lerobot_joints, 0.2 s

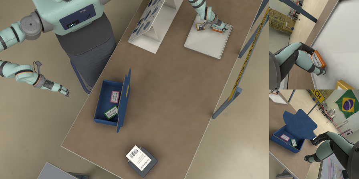R joints 79 103 -55 129 119 -55 24, 428 -239 1114, 11 9 -99, 76 64 14, 50, tips 13 8 104, 17 70 105, 4 71 105. L joints 67 87 -119 64 70 -21 75, 397 734 797, -17 20 -97, -75 -66 0, 66, tips 13 0 105, 17 -82 107, 4 -75 106. Torso joints 240. Base. Camera 988 -50 2422, -29 9 -95, 47 88 -6
{"right_j1.pos": 79.2, "right_j2.pos": 103.3, "right_j3.pos": -55.0, "right_j4.pos": 128.8, "right_j5.pos": 119.4, "right_j6.pos": -54.8, "right_j7.pos": 24.4, "right_grip.pos": 61, "right_thumb_x.pos": 12.7, "right_thumb_y.pos": 8.2, "right_thumb_z.pos": 104.5, "right_index_x.pos": 17.4, "right_index_y.pos": 70.1, "right_index_z.pos": 105.1, "right_middle_x.pos": 3.7, "right_middle_y.pos": 70.6, "right_middle_z.pos": 105.0, "left_j1.pos": 67.4, "left_j2.pos": 87.1, "left_j3.pos": -119.3, "left_j4.pos": 63.8, "left_j5.pos": 69.6, "left_j6.pos": -20.6, "left_j7.pos": 75.2, "left_grip.pos": 81, "left_thumb_x.pos": 13.2, "left_thumb_y.pos": -0.3, "left_thumb_z.pos": 104.8, "left_index_x.pos": 17.4, "left_index_y.pos": -81.6, "left_index_z.pos": 106.5, "left_middle_x.pos": 3.6, "left_middle_y.pos": -75.2, "left_middle_z.pos": 105.6, "t1.pos": 240.3, "forward.pos": 0.0, "left.pos": 0.0, "turn_left.pos": 0.0}

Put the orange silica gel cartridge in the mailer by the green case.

{"right_j1.pos": 79.3, "right_j2.pos": 103.3, "right_j3.pos": -55.0, "right_j4.pos": 128.8, "right_j5.pos": 119.3, "right_j6.pos": -54.9, "right_j7.pos": 24.4, "right_grip.pos": 62, "right_thumb_x.pos": 12.8, "right_thumb_y.pos": 8.2, "right_thumb_z.pos": 104.5, "right_index_x.pos": 17.4, "right_index_y.pos": 69.9, "right_index_z.pos": 105.1, "right_middle_x.pos": 3.8, "right_middle_y.pos": 70.4, "right_middle_z.pos": 105.1, "left_j1.pos": 67.4, "left_j2.pos": 87.1, "left_j3.pos": -119.4, "left_j4.pos": 63.8, "left_j5.pos": 69.9, "left_j6.pos": -20.6, "left_j7.pos": 75.0, "left_grip.pos": 63, "left_thumb_x.pos": 13.2, "left_thumb_y.pos": -7.8, "left_thumb_z.pos": 105.8, "left_index_x.pos": 17.3, "left_index_y.pos": -80.1, "left_index_z.pos": 107.0, "left_middle_x.pos": 3.7, "left_middle_y.pos": -75.1, "left_middle_z.pos": 105.0, "t1.pos": 240.3, "forward.pos": 0.1, "left.pos": 0.0, "turn_left.pos": 0.0}
